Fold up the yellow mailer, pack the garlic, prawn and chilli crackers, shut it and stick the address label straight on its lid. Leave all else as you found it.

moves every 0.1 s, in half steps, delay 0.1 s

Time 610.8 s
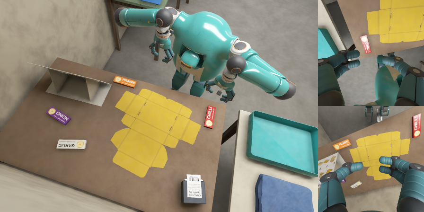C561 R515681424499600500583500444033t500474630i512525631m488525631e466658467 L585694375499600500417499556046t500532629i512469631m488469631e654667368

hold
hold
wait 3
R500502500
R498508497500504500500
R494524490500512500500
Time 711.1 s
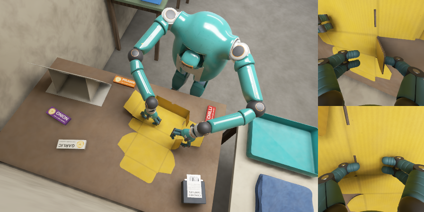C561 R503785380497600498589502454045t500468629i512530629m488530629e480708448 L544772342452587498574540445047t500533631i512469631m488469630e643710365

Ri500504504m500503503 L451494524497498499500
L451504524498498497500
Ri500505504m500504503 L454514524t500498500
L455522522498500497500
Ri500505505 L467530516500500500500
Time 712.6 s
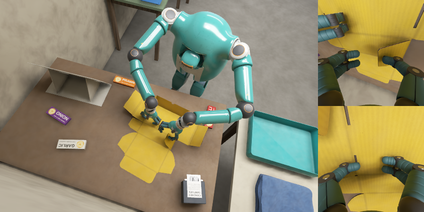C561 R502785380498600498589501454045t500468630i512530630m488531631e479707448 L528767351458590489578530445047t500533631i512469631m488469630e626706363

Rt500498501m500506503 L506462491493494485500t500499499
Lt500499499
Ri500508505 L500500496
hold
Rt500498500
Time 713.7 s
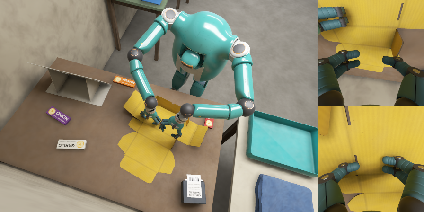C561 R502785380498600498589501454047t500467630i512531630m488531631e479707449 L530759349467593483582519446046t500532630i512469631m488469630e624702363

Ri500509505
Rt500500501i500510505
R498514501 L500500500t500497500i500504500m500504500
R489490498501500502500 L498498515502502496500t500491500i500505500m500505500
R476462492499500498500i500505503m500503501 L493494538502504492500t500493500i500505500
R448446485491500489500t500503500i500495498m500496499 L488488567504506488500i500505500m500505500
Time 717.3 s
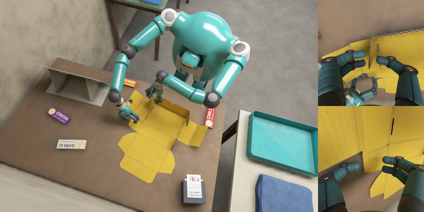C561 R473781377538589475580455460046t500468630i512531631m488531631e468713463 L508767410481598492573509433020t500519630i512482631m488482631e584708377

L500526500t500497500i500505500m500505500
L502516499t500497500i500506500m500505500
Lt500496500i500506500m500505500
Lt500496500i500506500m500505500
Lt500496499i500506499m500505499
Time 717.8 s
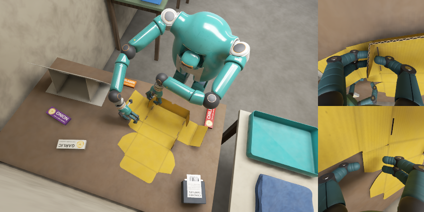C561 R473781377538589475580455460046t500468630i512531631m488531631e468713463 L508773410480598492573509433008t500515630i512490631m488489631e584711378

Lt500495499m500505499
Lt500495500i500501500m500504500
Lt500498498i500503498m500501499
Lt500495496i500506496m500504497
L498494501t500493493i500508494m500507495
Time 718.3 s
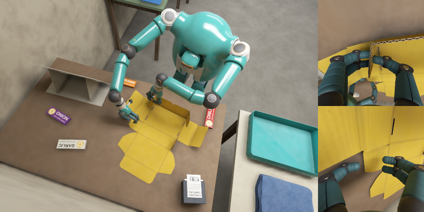C561 R473781377538589475580455460046t500468630i512531631m488531631e468713463 L508773410480598492573509433000t500511630i512494631m488493631e584711378

L498486501i500507495m500506496
L500480500t500492495i500508496m500507497
L502478499m500506497
L502476499
R502500499 L502480499t500491495
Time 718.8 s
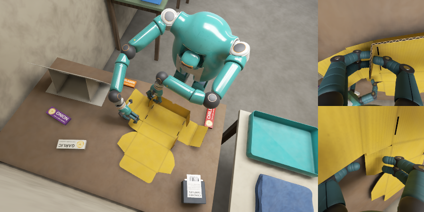C561 R473781377538589475580455460046t500468630i512531631m488531631e468713463 L508769410480598492573509433000t500511629i512495630m488495630e584709377

R510500496 L502490499
R518500491
R523502488
R526502488
R526500488
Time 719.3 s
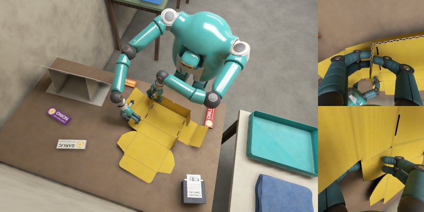C561 R476781375538589475580455460046t500468629i512531631m488531631e469714462 L508766410480598492573509433000t500511629i512495630m488495630e584708377

R521500489
R512498493 L498506501
R503496498 L498514501
R500496500 L498522501
R498496501 L498524501
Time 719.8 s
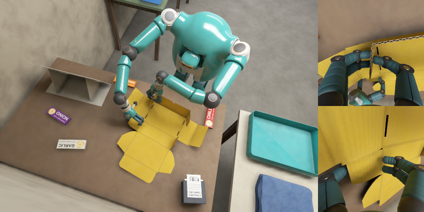C561 R481780373538589476580455460046t500468630i512531631m488531631e470714460 L508768410481598492573509433000t500511629i512495631m488495630e584710377

R500496500 L498522501
L500518500
hold
hold
L500502500
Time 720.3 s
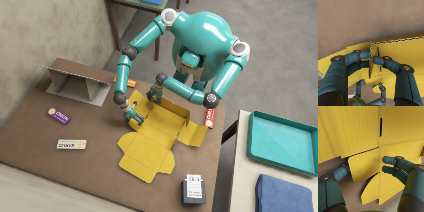C561 R481780373538589475580455460046t500467630i512531631m488531631e470714460 L508773410481598492573509433000t500511629i512495631m488495630e584711378

hold
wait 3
Rt500501499
R498498501
hold
hold
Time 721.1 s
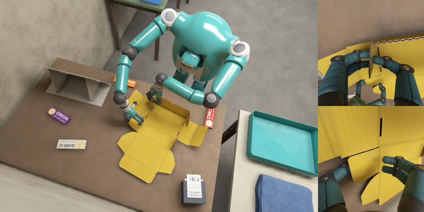C561 R481780374538589475580455460046t500468629i512531631m488531631e470714460 L508773410481598492573509433000t500511629i512495631m488495630e584712378

hold
Lt500496498i500504498m500503499
Lt500501500i500501500m500501500
Lt500502500i500499500m500499500
Lt500503500i500497500m500497500
Lt500503500i500496500m500495500
Lt500508501i500489500m500491500
Lt500514500i500482500m500483500
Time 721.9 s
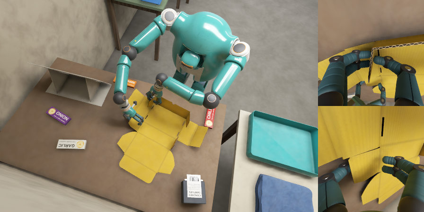C561 R481780374538589475580455460046t500468629i512531631m488531631e470713460 L508773410480598492573509433005t500514630i512492631m488492630e584712378

Lt500518501i500481499m500481500
Rt500500501 Lt500512499i500485499m500484500
hold
Li500496500
hold
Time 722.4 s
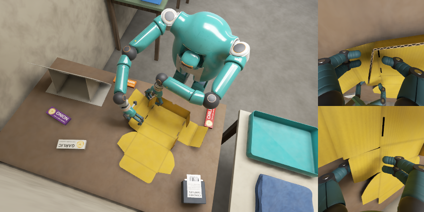C561 R481780374538589475580455460046t500468630i512531631m488531631e470713460 L508773410480598492573510433044t500532629i512471630m488470630e584712378

hold
hold
L500494500
L502484499
L503468498
Rt500500501 L506454494e501468490
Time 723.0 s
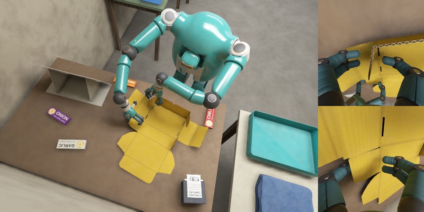C561 R481780374538589475580455460046t500468630i512531631m488531631e470713460 L508769410480598493573510433046t500532629i512469630m488469630e585710377

L515452479501496497500
L531462459501492494500
L548484441502490489500
L559502429504488488500
L564518426504486488500
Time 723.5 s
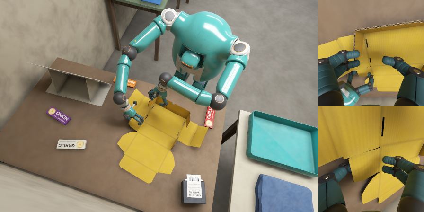C561 R481780374538589475580455460047t500467631i512531631m488531631e470713460 L516762400486599493578506437046t500532629i512469630m488469630e590704372

L563526424501486487500
L561536428502486489500
L558548430505486490500
L550558437504490491500
L544564446502492492500
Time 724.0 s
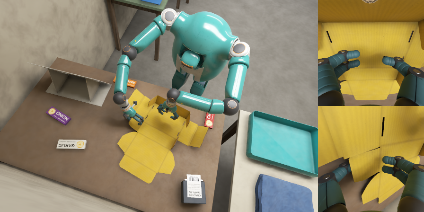C561 R481780374538589475580455460047t500467631i512531631m488531631e470713460 L533771380497600496585500448046t500532629i512469630m488469630e606707366

L533564463501494494500
L516558480501496497500
L506548494e499516506
L500538500
L500524500
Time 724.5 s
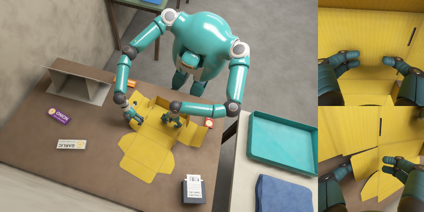C561 R481779374538589475580455460047t500467631i512531631m488531631e470713460 L539786374501600497587498451045t500532629i512470629m488469630e612713367

L502522499i500498502
Lm500498502
Lt500499502i500497504
Lm500498503
Lt500498503i500496505
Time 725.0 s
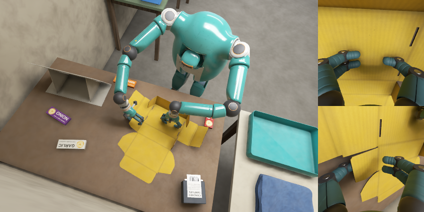C561 R481780374538589475580455460047t500467631i512531631m488531631e470714460 L539787374500600497587498451045t500533628i512471628m488470629e611713367

R500496496498500501500 Lm500497504
R502490499492500505500 Lt500498503i500495505
R507482500485500510500t500501499 Li500495505
R514470496481500512500
R524458489480500513500e472474530 Li500494505m500496503
R533458484481500515500
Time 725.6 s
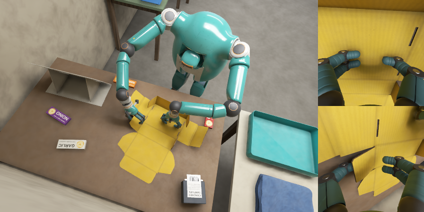C561 R483776374532589467583457465047t500467631i512531631m488531631e465712466 L539786374500600497587498451045t500532629i512470629m488470630e612713367

R541466479482500513500 Li500494505m500496503
R546478476489500509500 Li500493505
R548486472494502506500 Lt500499502
R549498469500502504500 Li500493506m500496504
R548510472502500503500 Li500492506m500495504
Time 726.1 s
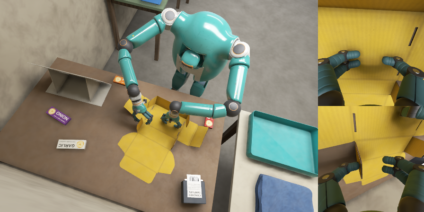C561 R494768368522587455587462469047t500467631i512531631m488531631e464708466 L539786374500600497587499451045t500532629i512470630m488470630e612713367

R547520473502500503500 L502524499t500499502
R537530476t500501500 Lm500495503
R522534486497498495500
R506536494493496488500t500501500 Li500491506
R499538498492496484500 Li500491505
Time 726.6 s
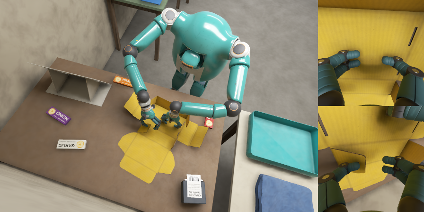C561 R505774362522587456588463469046t500468630i512531631m488531631e471711458 L539786374499600497587499451045t500531630i512470630m488469631e612713367

R499534498493496485500
R499520498 Lt500500501m500495502
R497498499501500502500t500499501e496488498
R496458498509506514500 Li500490505
R491414496514510526500t500498501 Lt500501501
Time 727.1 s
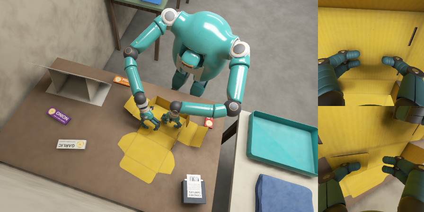C561 R505779363529583453585455473045t500469630i512531631m488531631e471716461 L539786374499600497587499451045t500531630i512470630m488469631e612713367

R482396502517512534500t500499500
R472412508522512531500t500500499
R462454515531508518500 Lm500495502
R458490520538504507500t500500499
R458504520540502503500 Lt500502501i500489505
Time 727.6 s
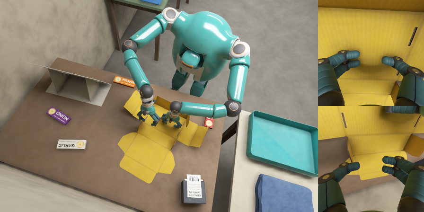C561 R499758365504595468590483459046t500468630i512531631m488531631e472697453 L539786374499600497587499451045t500531630i512469630m488469631e612713367

R458504520539502501500 Li500489506
R459506521539502501500 Lm500494503
R462506519533502500500
R479504508519502500500 Li500488506
hold
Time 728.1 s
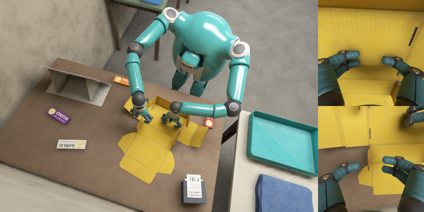C561 R488759373503600504589500454046t500468630i512531631m488531631e482695444 L539786374499600497587499451045t500532629i512470630m488469630e612713367

R499502498501500502500
hold
Lt500502502
Li500487507
Lt500503502
hold
R496506498
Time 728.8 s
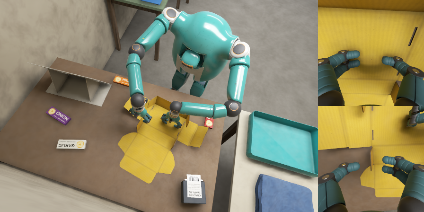C561 R488759373502600505589501454046t500468630i512531631m488531631e482694443 L539786374499600497587499451045t500532629i512470630m488469631e612713367

R495506496 Li500486507
hold
hold
R498504497i500499500m500499500 Lt500504502i500485506
R498514497t500504500i500495500m500495500
R498524497
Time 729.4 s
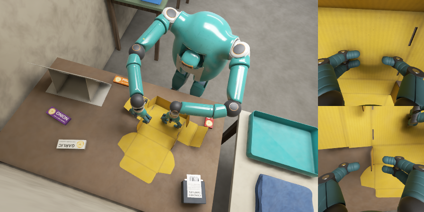C561 R487759372502600505589501454046t500468630i512531631m488531631e483695443 L539786374499600497587499451045t500532630i512470630m488469631e612713367

R498532497500502500500t500505500i500495500m500495500 Lt500503502
R497538495t500505500i500495500m500495500
R497540495i500495500m500495500 Li500484506
R498540497499500498500t500503500i500495500m500495500
R498536497t500503500i500495500m500495500
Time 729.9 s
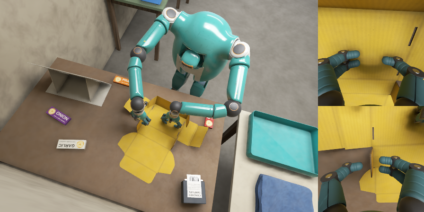C561 R487767372502600505588501453032t500474630i512524631m488523631e485699442 L539786374499600497587499451045t500532630i512469630m488469631e612713367

R499528498t500503500i500495500m500495500
R501516497t500503500i500495500m500495500
Rt500504499i500495500m500495500 Lm500494502
R500502496t500504499i500495500m500495500 Li500483506
Rt500504500i500495500m500495500
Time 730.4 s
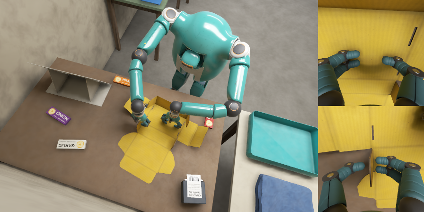C561 R487773372503600505588500453019t500479630i512516631m488515631e486703442 L539786374499600497587499451046t500532630i512469630m488468631e612713367

Rt500504500i500495500m500495500 Lm500495502
R499502498498500501500t500504500i500495500m500495500e492492503
R502500503490500506500t500505500i500495500m500495500
R504498510479502511500t500505500i500495500m500495500 Li500483507
R504500514471500514500t500505500i500495500m500495500 Lm500496502
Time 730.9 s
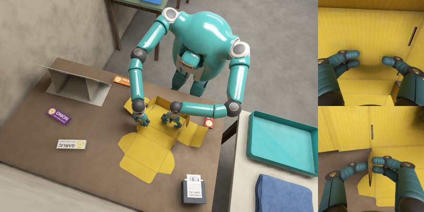C561 R488773372500600501588500453007t500485630i512509631m488509631e483701444 L539786374499600497587499451046t500532630i512469630m488468631e612713367

R507498515467500516500t500505500
R511500517467500516500t500500499i500499499m500499499
R512502519467500516500t500503497i500497498m500497498
R511506521467500516500t500506495i500495496m500495496
R513508520469500515500t500508494i500494496m500493495 Lm500497502
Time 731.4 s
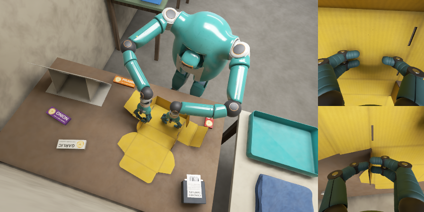C561 R489772376484595472588500452000t500488630i512505630m488506631e468699457 L539786374499600497587499451046t500532630i512469630m488468631e612713367

R515514524482500509500t500505497i500497498m500495497
R517520527t500505497i500498499m500494497 Li500482507
R516528530513500494500t500506497
R514526522523500488500t500506497i500496499m500495498e507496489 Lt500502502
R517526515530500484500
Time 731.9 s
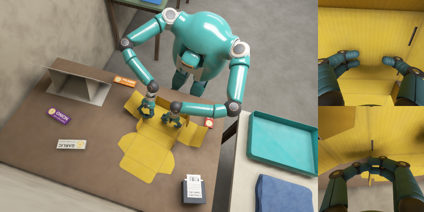C561 R493776383479590461588500452000t500493627i512501628m488501628e464702463 L539786374499600497587499451047t500532630i512468630m488468631e612713367

R517530513534500483500t500505498 Lm500498502
R517532508534500483500t500505498
R512532504531500482500
R507526500520500487500t500504498i500498499m500497499 Li500483507
R501518497t500501500i500500501m500500501
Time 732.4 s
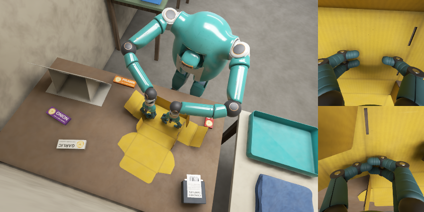C561 R499784387494599489588500452000t500494627i512501628m488501629e470704456 L539786374499600497587499451047t500532630i512468630m488468631e612713367

R498514497t500499501i500502502m500501501 Li500484507
R496514498i500501501m500501500 Lm500499501
R496514498t500503498i500499500m500498498
R496514498t500506497i500497499m500495497 Li500484506
Rt500507497i500496499m500495497
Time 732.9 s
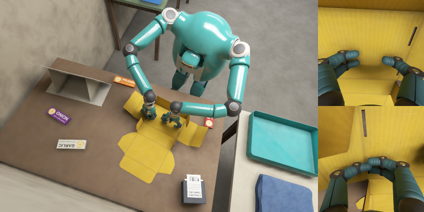C561 R499785387496600492588500452000t500493628i512501628m488502630e471706455 L539786374499600497587499451046t500532630i512468631m488468631e612713367

Rt500506497
Lm500500501
hold
R494510499i500497500
R493500500t500499499i500503501m500503499
R490486499t500488503i500514503m500514501
R486470497504500500500t500481504i500522503m500522502 Li500485506m500501500
R483460492510500496500t500482504m500519502
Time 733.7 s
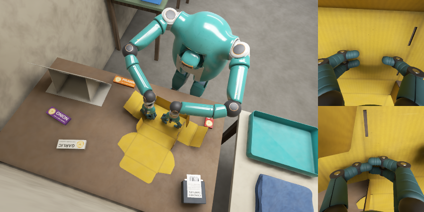C561 R498784387496600492588500452000t500492627i512504628m488505629e471705456 L539786374499600498587499451046t500532630i512468631m488468631e612713367

R474462486515500493500i500513501m500512501
R470468479516500492500
R469478470512500493500t500499500
R472488459507500496500t500500499i500501500
R471494454 Li500492504
